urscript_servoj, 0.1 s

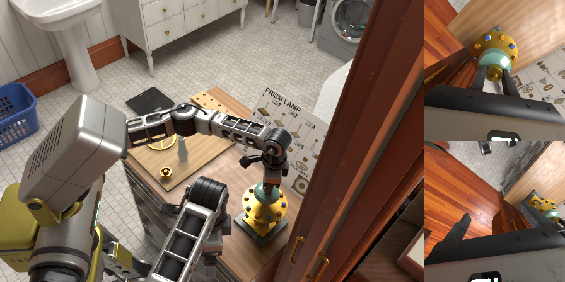R joints 134 30 -103 95 -52 97 -117, 388 -110 399, 0 0 -100, 0 100 0, 110. L joints 94 18 -82 53 -92 99 -155, 583 148 239, 0 0 -100, 17 98 0, 33. Torso joints 445. Base. Camera 378 -453 1151, 3 66 -75, 100 -5 0
servoj([2.3357, 0.5304, -1.7986, 1.6664, -0.9068, 1.6912, -2.0403]) # right
rq_move(0) # right
servoj([1.6418, 0.3126, -1.4393, 0.9210, -1.6100, 1.7335, -2.7067]) # left
rq_move(179) # left
set_torso([0.445])
set_base([0.000, 0.000, 0.0000])

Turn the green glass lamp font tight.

servoj([1.6429, 0.3127, -1.4417, 0.9212, -1.6079, 1.7325, -2.9231]) # left
rq_move(144) # left
set_base([0.000, 0.000, 0.0001])
